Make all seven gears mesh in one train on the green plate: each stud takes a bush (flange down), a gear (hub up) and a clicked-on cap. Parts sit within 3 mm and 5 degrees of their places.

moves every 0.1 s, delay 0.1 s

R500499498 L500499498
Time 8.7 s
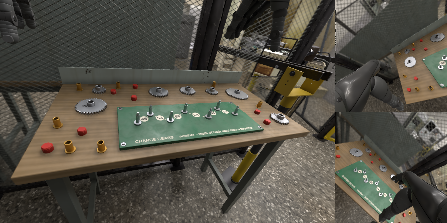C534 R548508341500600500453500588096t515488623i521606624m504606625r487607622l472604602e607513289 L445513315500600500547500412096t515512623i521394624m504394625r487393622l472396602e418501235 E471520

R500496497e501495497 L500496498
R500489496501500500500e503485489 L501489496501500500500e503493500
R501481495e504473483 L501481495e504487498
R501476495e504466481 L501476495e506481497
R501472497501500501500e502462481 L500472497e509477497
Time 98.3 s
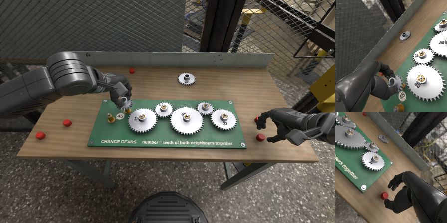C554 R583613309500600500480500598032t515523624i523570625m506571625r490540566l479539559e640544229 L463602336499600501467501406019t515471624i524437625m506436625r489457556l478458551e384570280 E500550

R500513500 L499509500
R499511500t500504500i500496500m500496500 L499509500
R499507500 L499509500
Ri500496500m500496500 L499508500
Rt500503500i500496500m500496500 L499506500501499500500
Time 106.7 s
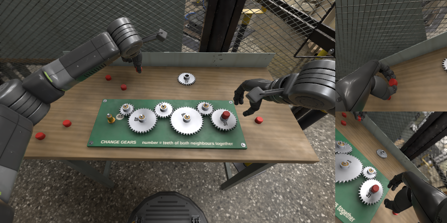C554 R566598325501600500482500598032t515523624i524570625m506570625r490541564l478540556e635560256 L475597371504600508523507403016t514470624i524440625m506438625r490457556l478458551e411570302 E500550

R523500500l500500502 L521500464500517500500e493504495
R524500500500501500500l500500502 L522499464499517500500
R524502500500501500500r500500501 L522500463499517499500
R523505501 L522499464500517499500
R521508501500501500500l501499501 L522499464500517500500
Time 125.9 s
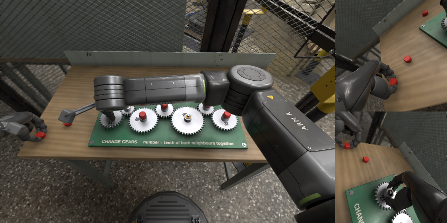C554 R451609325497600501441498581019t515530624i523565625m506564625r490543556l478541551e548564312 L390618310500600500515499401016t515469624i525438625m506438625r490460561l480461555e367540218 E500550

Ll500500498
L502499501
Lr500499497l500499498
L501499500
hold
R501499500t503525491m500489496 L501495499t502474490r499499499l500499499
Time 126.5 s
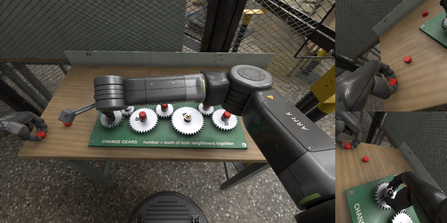C554 R451609325497600501441498581019t515530624i523565625m506564625r490543556l478541551e548564312 L391618310500600500515500401016t515469624i525438625m506438625r491459557l479460552e367540218 E500550

R501502500 L501487500
R501505499t501513496i499492497m500495498 L502481500t502476491i497513496r499499499l500499499
R501503499t500501500i500501500m500500499 L503478500
Rt500499500m500501500 L505477501500501500500m500513495r500498499
Rt500499500i500501500m500501500 L507478501500502500500
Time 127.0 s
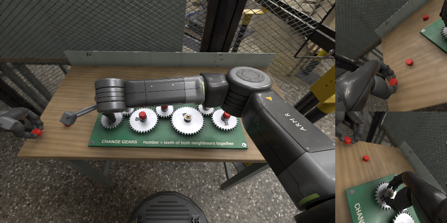C554 R451611325497600501441498581022t515528624i524566625m506565625r490543556l478541551e547566312 L391610310500600500515500401016t515469624i524439625m506438625r490458556l478459551e368538216 E500550

R501493500t500498500i500502500m500502500 L509480502500502500500t502476491
R501484500t500498500i500502500m500503500 L512482503500502500500
R507474500500501500500t500493500i500506500m500506500r500499504l500500502 L515484503500503500500e498508502
R516466501500503500500t500495500i500504500l500499503e510473505 L518485504500503500500e497508506
R530470502500505500500r500498507l501497504e522473505 L520488504500502500500
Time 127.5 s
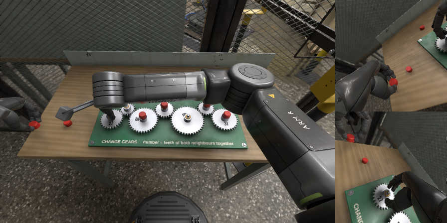C554 R453603325497600501443498582032t515524624i524571625m506570625r490542558l478541552e550559313 L397601311500600500510500400016t515469624i524438625m506438626r490457556l478459551e367540217 E500550

R544483503500505500500m501501500l501498505 L520491504500502501500
R552493504499505500500r500501503l500500503 L521493505500503501500
R553497505499505499500r500500502l500500503 L522494505499503500500
R554498504500505499500r500500502e546498494 L522496505
R553498504500505499500r500499503l501500502e547497491 L522498505500502500500
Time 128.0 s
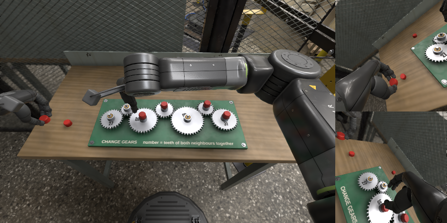C554 R477597327497600501451498587035t514522624i524572625m507572625r490541564l478539558e573556312 L407597314500600499505499400016t515469624i524438625m506438626r490457556l478459551e365544225 E500550

R553497504499505499500r500500501e547498488 L522499505500503500500
R553497504499505499500m500501500r500499501l501500501e546499485 L522499505500503500500
R553497504500505499500e547498481 L522499505500503500500
R553497504500505500500e546497477 L522498504
R553498504499505500500 L522499504500502500500
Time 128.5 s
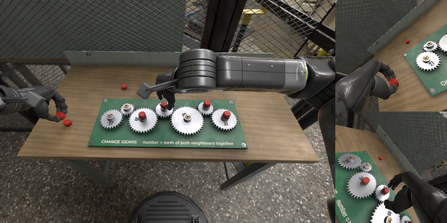C554 R506595330498600501459498591036t514521624i524572625m507573625r490540566l479539560e600555303 L419597317500600499501499400016t515469624i524439625m506438626r490457556l478459551e365550236 E500550

R553498504499505499500 L522499504500503500500
R552497504500505499500 L521499505500503500500
R553497504500505499500 L521499505500502500500
R553497504499505500500e535495462 L522499505500502500500
R553497504499505500500e533494460 L522499505500503500500
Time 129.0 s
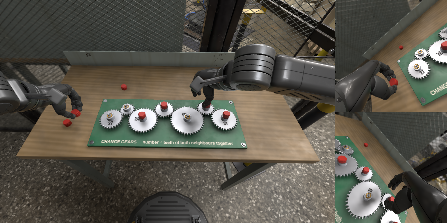C554 R535594332499600501468499595036t514521624i524572625m507573625r490540566l479539560e621554284 L430597320500600499496499400016t515469624i524439625m506438626r490457556l478459551e367556249 E500550

R553498504500505499500e527496461 L521499504
R552498504500505499500e525497460 L521499504500502500500
R552497504500505500500e521496460 L522499505500503500500
R552497504500505500500 L521500505500503500500
R552497504500505500500 L520501504500502500500
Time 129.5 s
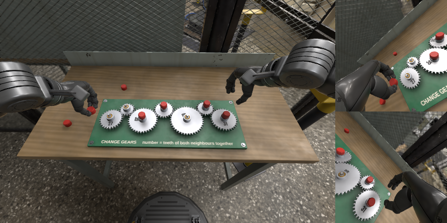C554 R563593335499600501477499597036t514521624i524572625m507573625r490540566l479539560e634552262 L442597323500600499491499400016t515469624i524439625m506438626r490457556l478459551e371562262 E500550

R551497504500505499500 L520504504500502500500
R544498503500505499500 L516508504500502500500
R531498502500505500500 L510512503500502500500
R518498501500504500500 L505511501t503477492i497513495m500513494
L501505500500501500500
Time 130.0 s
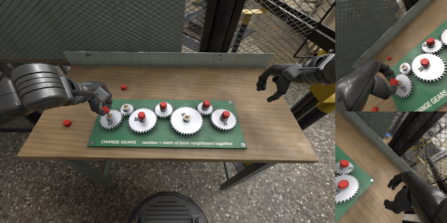C554 R586593337499600500486499599036t514521624i524572625m507573625r490540566l479539560e638551250 L450601325500600499488499401016t515469624i524439625m506438626r490457556l478459551e375567269 E500550

R501499500
hold
R499499500
R499499500 L500499499
hold
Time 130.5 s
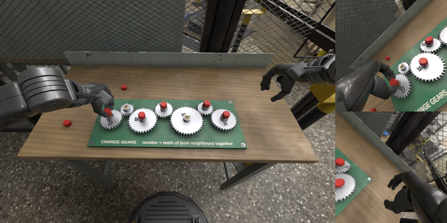C554 R587593337500600500487500599036t514521624i524572625m507573625r490540566l479539560e638551250 L450602325500600499487499401016t515470624i524439625m507438625r490457556l478459551e375567269 E500550

R498499500
hold
R498499500
hold
hold
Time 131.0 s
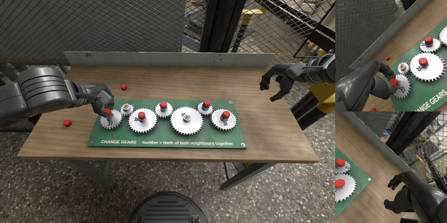C554 R586592337500600500487500599036t514521624i524572625m507573625r490540566l479539560e638551250 L450602325500600499487499401016t515470624i524439625m507438625r490457556l478459551e375567269 E500550

L499502500501500501500
L499504501502500502500
L500505500
L500506500
L499508500
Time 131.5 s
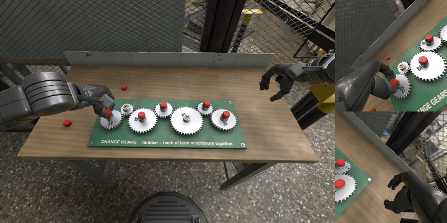C554 R586592337500600500487500599036t514521624i524572625m507573625r490540566l479539560e638551250 L450605325498600500487500401016t515470624i524439625m507438625r490457556l478459551e376568269 E500550

L499509500
L500508500
L500508500
L499508500500500500500
L499506500
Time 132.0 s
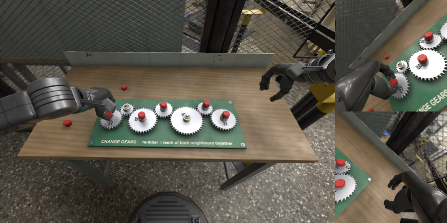C554 R586592337500600501487499599036t514521624i524572625m507573625r490540566l479539560e638551251 L450607326498600501487501401016t515471624i524440624m507439625r490457556l478459551e376569269 E500550

L499503500t503475491i498510497m499511496
L499499500
L499497500
L500496500
hold
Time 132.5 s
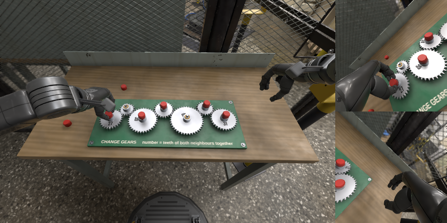C554 R586592337500600500487500599036t514521624i524572625m507573625r490540566l479539560e638551250 L450606325498600501487500401016t515470624i524440625m506439625r490457556l478459551e376569268 E500550

hold
R490500502500497500500t501502500i500498500m500498500 L500499500t502480494i498508497m500508496
R478500505501495499500t501505500i500497500r500500499 Lt501493498i499503499m500503499
R465501509501494499500t500501500i500499500r500501500 L499498500t500501500i500499500m500499500
R454501511501493500500t500506499i500497499m500497499r500500499e487502537 L499495500t500501500i500499500m500499500
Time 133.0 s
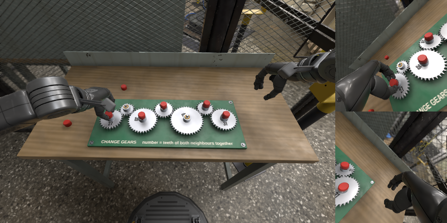C554 R577593339501600501481499598031t515525624i524570625m507571625r490540566l479539560e636552257 L450606325498600501487501401019t515472624i524439625m506438625r490457556l478459551e376569268 E500550

R449502512501493500500t500499500i500501500m500499500r500500501e484501541 L499488500t500502500i500498500m500498500e500492503
R450501512501494500500i500501500 L497482500t500502500i500498500m500498500
R451501512501494500500t500497501m500501501 L491483499500499500500t500505500i500494500m500494500r500501502l500501501
R451501512501493499500 L486486498i500493500m500494500r500504504l500502505
R450501512501493499500 L482491498500499500500m500495500r500501505l500501504
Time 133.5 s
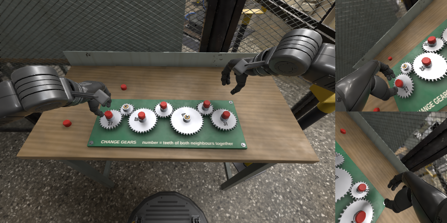C554 R550594346501600503469498595032t515523624i524570625m507570625r490540567l479539560e624554280 L447599325498600501488501401029t515476625i524433625m506432625r490458558l478460552e374564266 E500550

R450501511501494500500e469501537 L480496499r500501503
R451501511501494500500r500500499e469500533 L480499499499499499500t500499500r500499504l501500502
R451501512501493500500e466501532 L480499498t500499500
R451502512501493500500e463502530 L480498498500499500500r500499503l500500502
R452501512502494500500e462502527 L480499498r500500502l500500502
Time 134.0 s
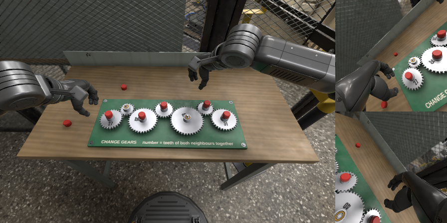C554 R526595352501600503458498591032t515523625i524570625m507570625r490540566l479539560e610554295 L437598324499600500489500401032t515477624i524430625m506430625r490459563l479460556e370560257 E500550

R451500511502494500500e461502524 L480499498500499500500
R452501511501493500500e460502522 L480499498r500501501l500500502
R451500512501493500500e459501519 L480498498500499499500r500501501
R452501512501494501500e459501516 L481499498l501500501
R452500511502494501500e457500514 L481500498500499500500r500501501
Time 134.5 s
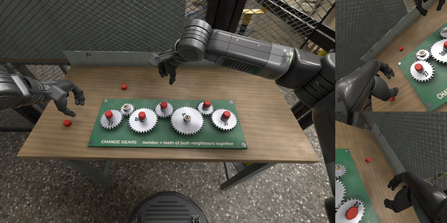C554 R496596359501600505446496584032t515523625i524570625m507570625r490540566l479539560e583555310 L425598324499600500491500400031t515476624i524430625m506430625r490459565l478460559e366554244 E500550

R452501511502493500500e456501511 L481501498
R451500512502493500500e452499509 L481502498500499500500
R452501512501494500500 L481504498
R453503511501494500500 L482506498500499500500
R453506511502493501500 L484508498500498500500
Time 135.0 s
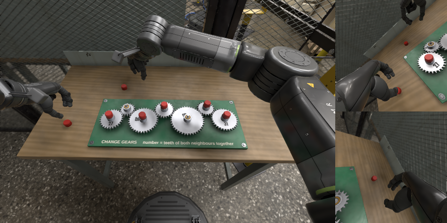C554 R469597366502600507436496577032t515523625i524570625m507570625r490540566l479539560e558555313 L414600323500600500493500400031t515476624i524430625m506430625r490460566l479460559e365550236 E500550

R457516510502493501500 L486512498
R466524509502494500500 L489514499
R479526505501496500500 L493516499
R492520502 L497516499501499500500
R500512501 L500510499
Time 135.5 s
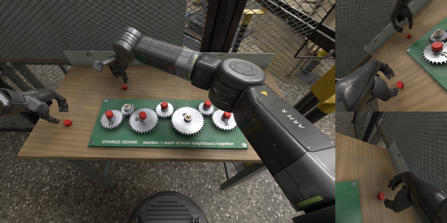C554 R453609370501600508429495571032t515523625i524570625m507570625r490540566l479539560e540561310 L409609323500600500495500400031t515476624i524430625m506430625r490460566l479460559e366549233 E500550

hold
L501499499500500500500
hold
hold
hold
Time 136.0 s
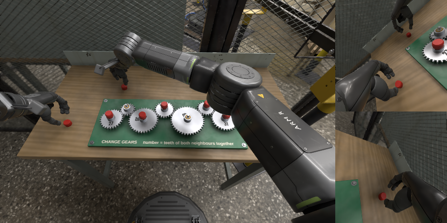C554 R453610370501600508429494571032t515523625i524570625m507570625r490540566l479539560e539562310 L408610323500600500495500400031t515476624i524430625m506430625r490460566l479460559e365549233 E500550

R502499498
R503498498
L501498498
hold
R501499499
hold
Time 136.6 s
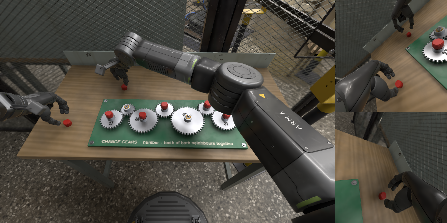C554 R454610370501600508429494571032t515523625i524570625m507570625r490540566l479539560e540562311 L408610323500600500495500400031t515476624i524430625m506430625r490460566l479460559e365549232 E500550

R501500499
R500503498
R500508498
R500511498e498504498
R501512499501499500500e498504499
R501512499e498505499
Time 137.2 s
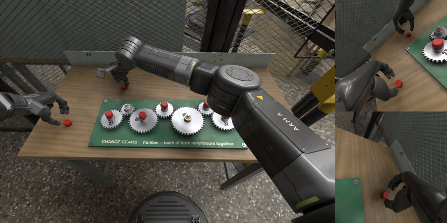C554 R453614370501600509429494571032t515523625i524570625m507570625r490540566l479539560e540564310 L408610323500600500495500400031t515476624i524430625m506430625r490460566l479460559e365549232 E500550

R501511499t500506500i500495500m500495500
R501507499
R501503499i500495500m500495500
Rt500505500i500495500m500494500
Rt500505500i500495500
